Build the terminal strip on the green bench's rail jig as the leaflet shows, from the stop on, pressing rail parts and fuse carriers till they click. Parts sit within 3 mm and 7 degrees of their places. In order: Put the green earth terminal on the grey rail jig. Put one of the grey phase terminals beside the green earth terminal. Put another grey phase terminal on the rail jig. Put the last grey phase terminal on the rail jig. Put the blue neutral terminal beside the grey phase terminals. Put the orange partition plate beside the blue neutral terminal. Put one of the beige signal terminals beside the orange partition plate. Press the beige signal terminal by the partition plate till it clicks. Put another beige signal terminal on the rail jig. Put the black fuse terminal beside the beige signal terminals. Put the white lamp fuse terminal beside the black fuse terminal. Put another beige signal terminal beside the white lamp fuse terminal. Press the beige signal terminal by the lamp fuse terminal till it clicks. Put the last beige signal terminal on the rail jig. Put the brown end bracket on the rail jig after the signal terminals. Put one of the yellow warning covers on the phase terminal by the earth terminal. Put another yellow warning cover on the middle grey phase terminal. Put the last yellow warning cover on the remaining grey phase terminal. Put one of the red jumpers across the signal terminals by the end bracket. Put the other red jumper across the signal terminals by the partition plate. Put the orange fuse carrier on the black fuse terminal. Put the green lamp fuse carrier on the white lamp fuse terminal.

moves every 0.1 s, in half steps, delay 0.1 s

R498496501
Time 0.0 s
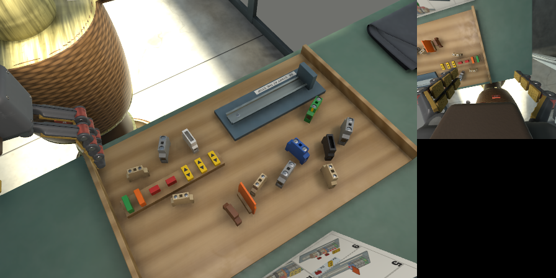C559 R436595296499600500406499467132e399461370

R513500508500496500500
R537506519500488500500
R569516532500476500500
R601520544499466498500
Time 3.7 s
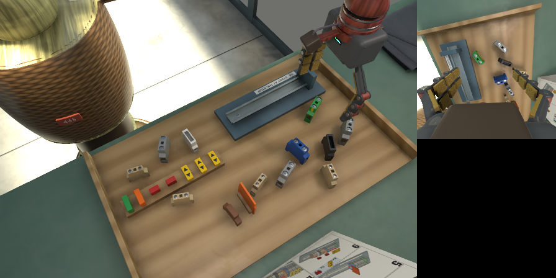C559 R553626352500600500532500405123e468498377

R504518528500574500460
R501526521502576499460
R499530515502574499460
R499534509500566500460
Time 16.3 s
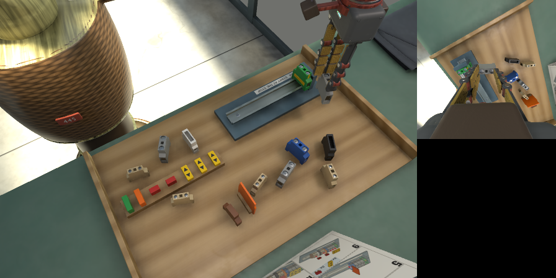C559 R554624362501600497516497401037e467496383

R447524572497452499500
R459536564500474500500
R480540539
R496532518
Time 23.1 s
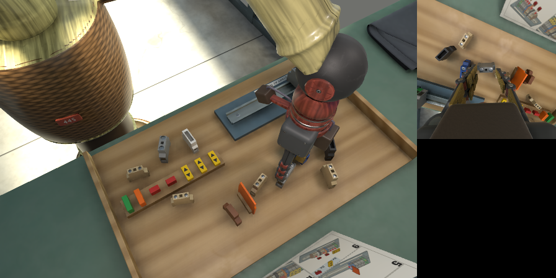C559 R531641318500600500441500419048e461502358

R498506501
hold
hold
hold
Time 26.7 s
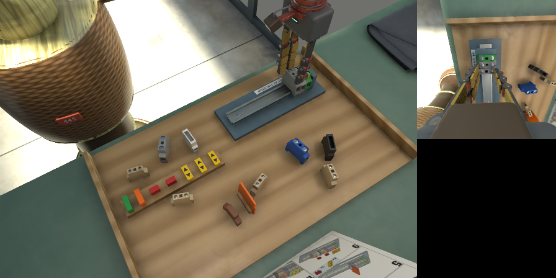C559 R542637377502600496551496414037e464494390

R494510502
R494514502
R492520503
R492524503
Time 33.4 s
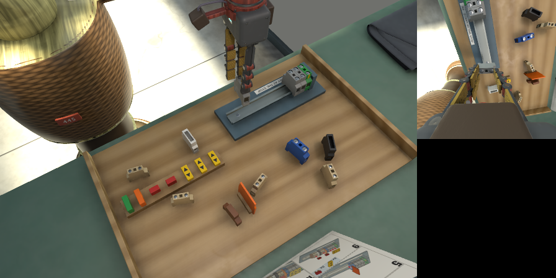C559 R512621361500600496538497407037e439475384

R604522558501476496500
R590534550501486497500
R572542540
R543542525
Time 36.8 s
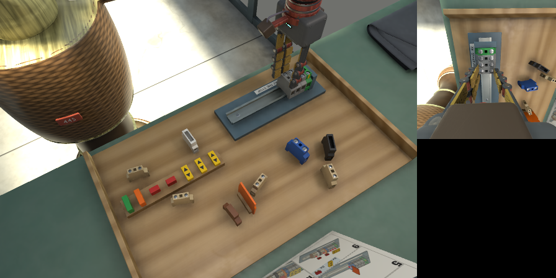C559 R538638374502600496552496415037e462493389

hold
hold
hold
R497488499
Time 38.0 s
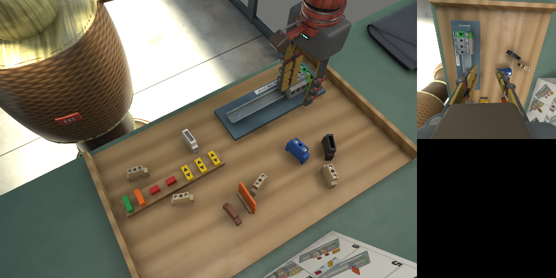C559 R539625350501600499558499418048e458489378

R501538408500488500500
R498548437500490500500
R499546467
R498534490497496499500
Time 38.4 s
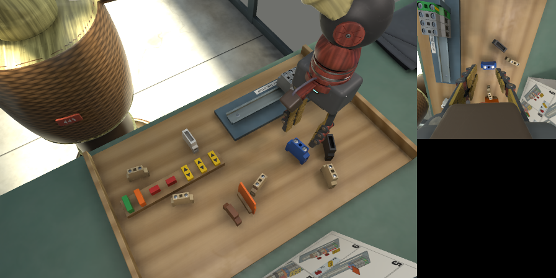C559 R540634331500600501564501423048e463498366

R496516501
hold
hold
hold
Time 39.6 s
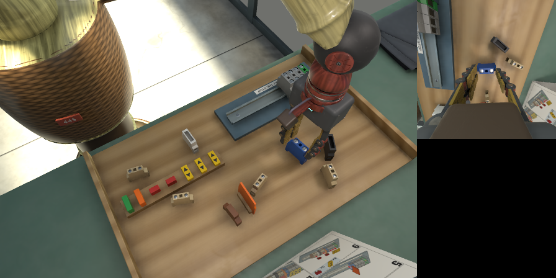C559 R540643331500600500563500423046e466505364

hold
hold
hold
hold
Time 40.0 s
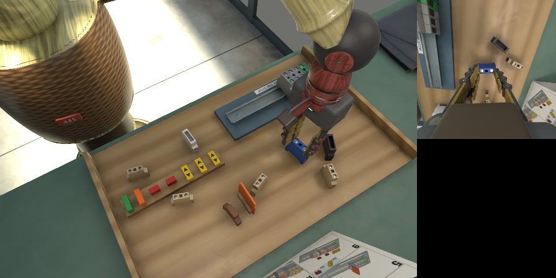C559 R540643331500600500563500423037e466505364

R497476503
R495452510
R492428531
R484422555500502500500
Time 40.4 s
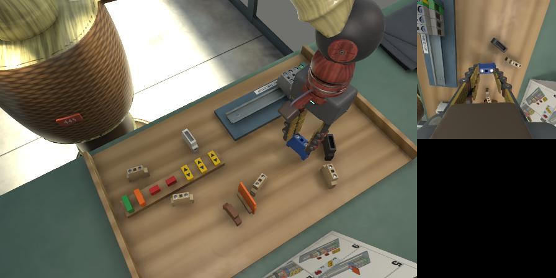C559 R540637332500600500563500423037e464502365

R480436575497506499500
R479460584497512499500
R483482576500512500500
R485492565500510500500
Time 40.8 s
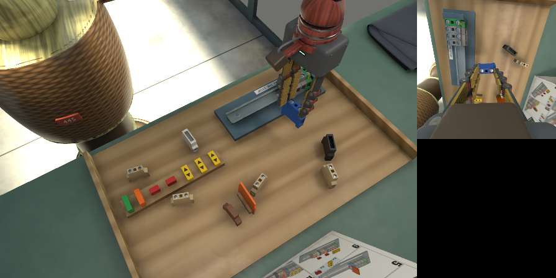C559 R536626348501600498559497419037e458490375

R485502571499512498500
R483508583497512499500
R486516586497508499500
R491526576
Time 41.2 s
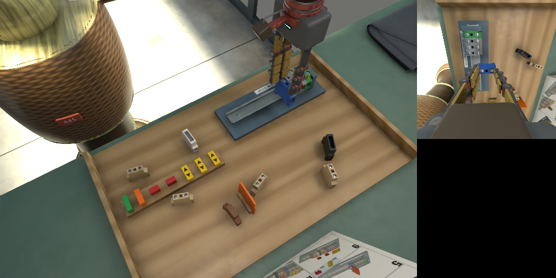C559 R533628366502600496552495415037e456487385

R500530547502502499500
R504526522
R503514508
hold
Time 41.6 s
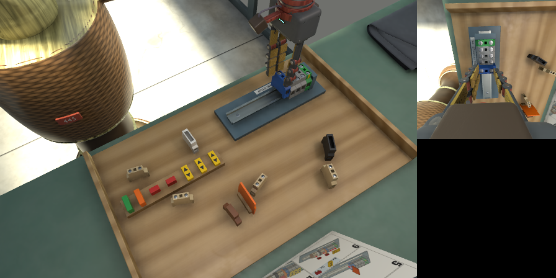C559 R534634372502600497551496414037e458489388

hold
hold
hold
hold
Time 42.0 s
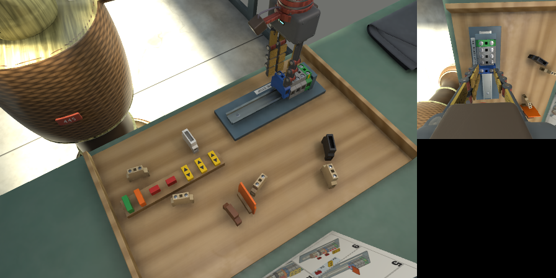C559 R534634372502600497551496414037e458489388

R500500500
R501502502
R499504504
R499506504
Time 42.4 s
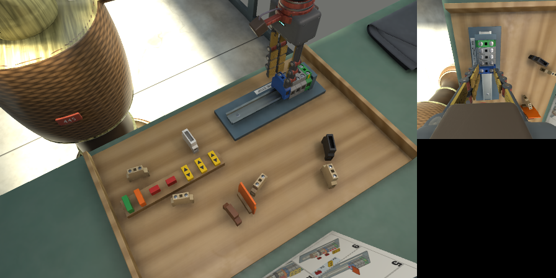C559 R534635373502600497551496414037e459490388

R499506503
R498506501
R496506501
R496508501
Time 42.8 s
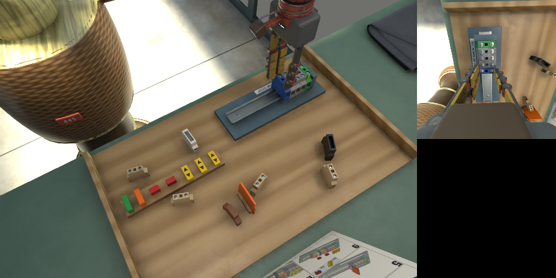C559 R534637373502600496551496414037e460491388

R494510502
R494514502
R492518503
R492522503
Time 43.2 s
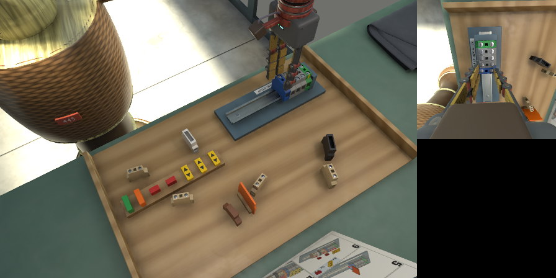C559 R534637373503600496551496414037e460491388

R489524506
R489528506
R488530507
R499498503500500500500
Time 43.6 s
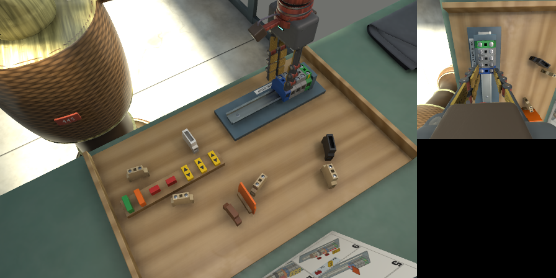C559 R535637372504600496551495414037e461492388

R497496503501500502500
hold
hold
hold
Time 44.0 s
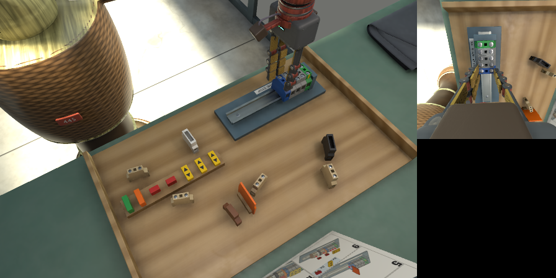C559 R535637372503600496551496414037e460491388

hold
R496496501
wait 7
R496496501500500500511
hold
R495496504
R495494504499502503500
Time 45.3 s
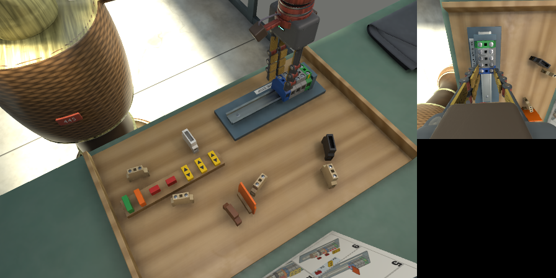C559 R535637372503600497551496414038e460491388

hold
R501496502500500500500
R498498501
R497482499
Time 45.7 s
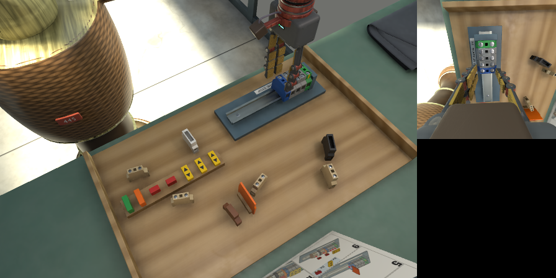C559 R534637373502600496551496414048e460491388

R495460498500500500468
R489444476500508500500
R476442445500518500500
R464456413502538499500
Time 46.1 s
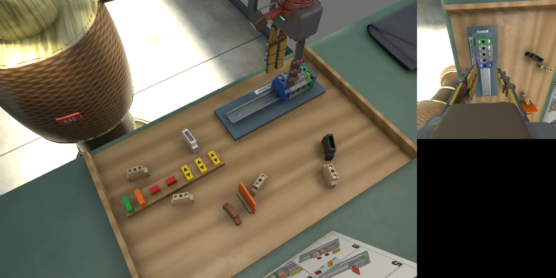C559 R533629369502600496547496412048e457488387

R458476390503560501500
R455494382501574502500
R459498385501580502500
R459498392500582500500
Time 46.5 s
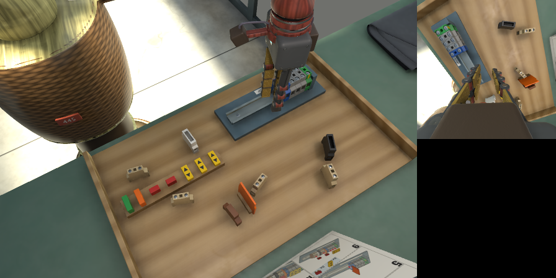C559 R525625346500600498505498400025e451485377

R459496393500582500500
R457502392500582500500
R456508388502580499500
R457518392502574499500
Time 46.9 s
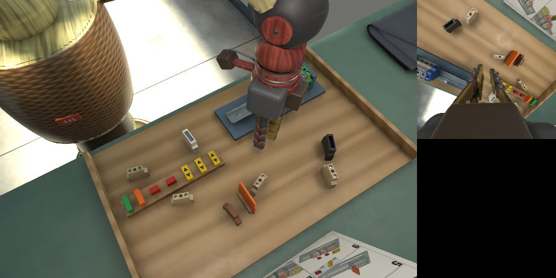C559 R516626322499600499447499415016e448486365

R463528403500566500500
R472536429497548499500
R483538459497530499500
R491526486498516501500
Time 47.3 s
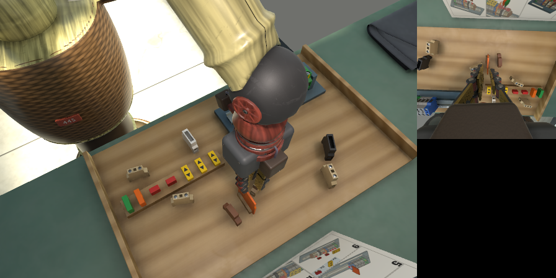C559 R510633304500600501416500445016e447492353

R497510499
R499498503
hold
hold
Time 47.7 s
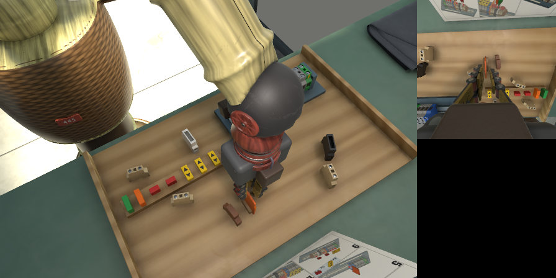C559 R509636303500600500414500449016e448494351

hold
R499510503
R499522503
R499524504
R501516502499500498484
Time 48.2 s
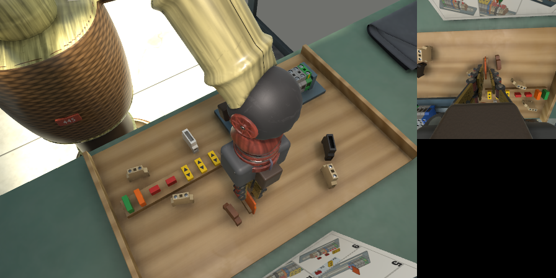C559 R509638303499600500414500449016e449496350

R499506503
R496502501
hold
hold
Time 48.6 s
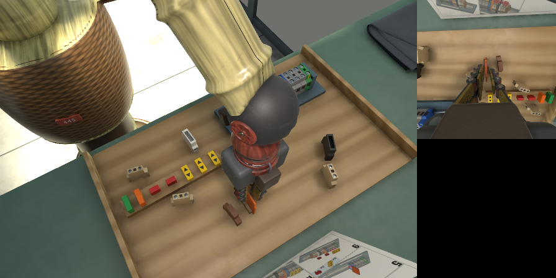C559 R510641303500600500414500449015e450497350

hold
hold
hold
hold
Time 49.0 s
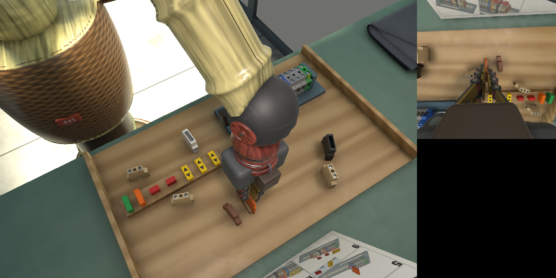C559 R510641303500600500414500449003e450498350

hold
hold
R497494503
hold
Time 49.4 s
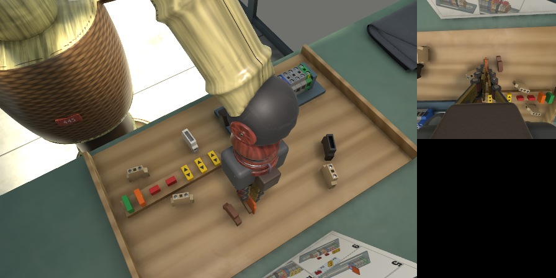C559 R510641303500600500414500449003e450498350

hold
hold
R498474501
R499450504
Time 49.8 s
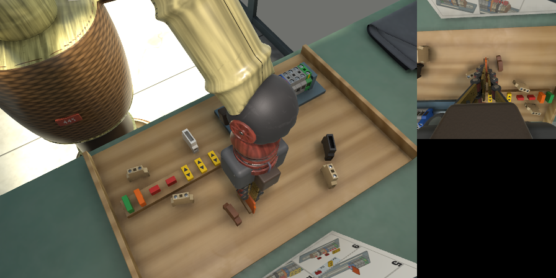C559 R510641303500600500414500449003e449497351

R505422519
R509416543
R520434578
R530466606
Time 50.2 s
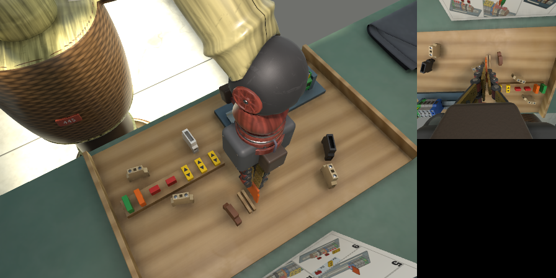C559 R511628307501600499414500449003e446489356

R535490619
R536496623
R534498624
R534500624
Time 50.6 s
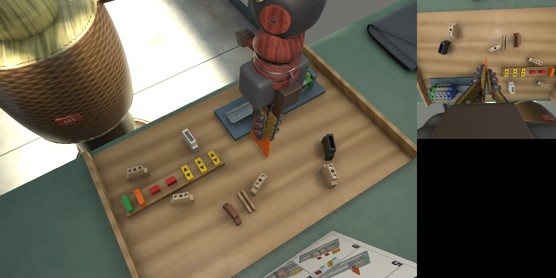C559 R518624331500600499414499449003e447485368

R536502623
R537508621
R537518608
R533526590
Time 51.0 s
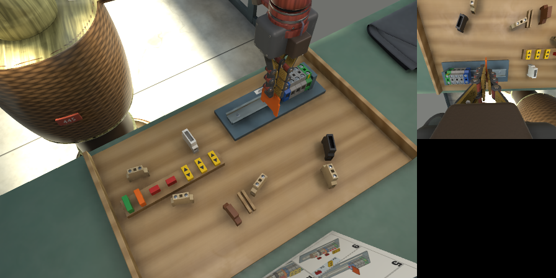C559 R526625357500600499414499449003e451484381

R524528560
R514526533
R505516513
hold
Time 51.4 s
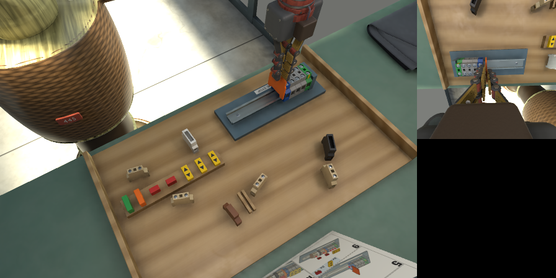C559 R532631371500600499414499449003e457488386

hold
hold
R498498501
R500500500
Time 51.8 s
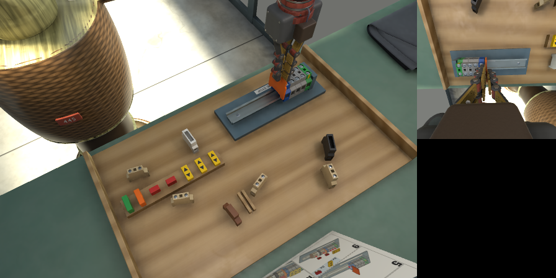C559 R532632371500600500414500449003e457489386

R501502502
R501502502501500502500
R501500502
R501502502
